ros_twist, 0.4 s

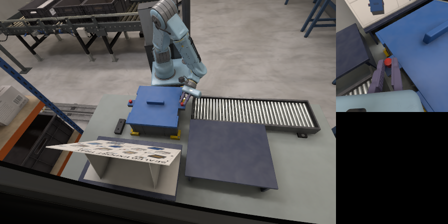R 487 108 153, 75 -53 -39, -58 -82 -1, 16. Base. Camera 1034 102 813, -59 -8 -80, 2 99 -12

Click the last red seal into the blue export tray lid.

twist: {linear: {x: 0.000, y: 0.000, z: -0.025}, angular: {x: 0.00, y: 0.00, z: 0.00}}
gripper: {position: 0.000}
cmd_vel: {linear: {x: 0.000, y: 0.000}, angular: {z: 0.000}}
